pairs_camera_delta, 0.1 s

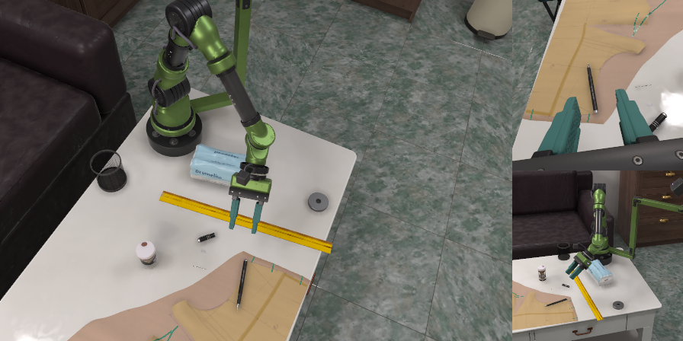R -31 134 1037, -18 97 15, -98 -19 5, 44. Camera 1091, 8 -53 -84

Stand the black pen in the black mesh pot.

position x=+8 y=+40 z=+12 rotation rx=-4.5 ry=-2.1 rz=-2.1
